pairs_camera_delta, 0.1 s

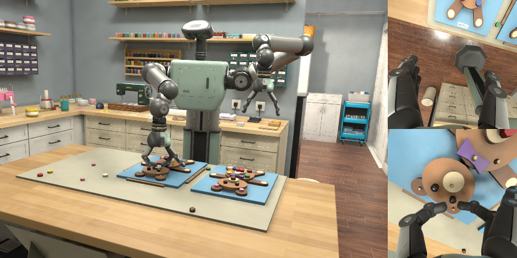R -140 149 1293, -3 98 19, 94 -4 35, 18, tips 0 -19 129, 23 100 131, 0 16 131, -23 97 134. L 303 -83 1471, -4 98 20, -98 -8 20, 126, tips 0 76 145, 23 -74 147, 0 -74 147, -23 -74 147. Base. Camera 1324, 4 -98 -19

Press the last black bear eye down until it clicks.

R: position x=+0 y=+1 z=+0 grip=-7 thumb thumb_x=+0 thumb_y=+3 thumb_z=+0 index index_x=+0 index_y=+2 index_z=-2 middle middle_x=+0 middle_y=-5 middle_z=+0 ring ring_x=+0 ring_y=+5 ring_z=-5 | L: rotation rx=+0.0 ry=+0.0 rz=-0.1 | base forward=+0 left=+0 turn_left=+0.0
